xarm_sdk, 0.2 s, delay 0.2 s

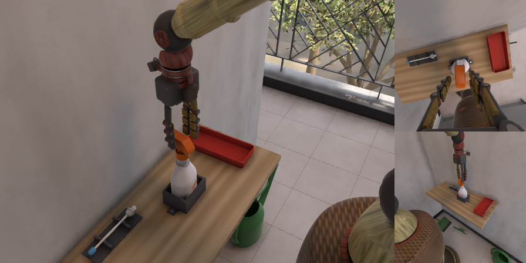R 510 -192 1094, 0 0 -100, -54 -84 0, 50. Base. Camera 316 489 1715, 17 -74 -65, -98 -20 -2
arm.set_servo_cartesian([510.2, -191.9, 1094.2, 179.9, -0.1, -32.7])
arm.set_gripper_position(322)
base.move(0.0, 0.0, 0.0)

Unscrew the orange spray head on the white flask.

arm.set_servo_cartesian([509.4, -191.6, 1117.1, 180.1, 0.0, -63.7])
arm.set_gripper_position(357)
base.move(0.0, 0.2, 0.0)
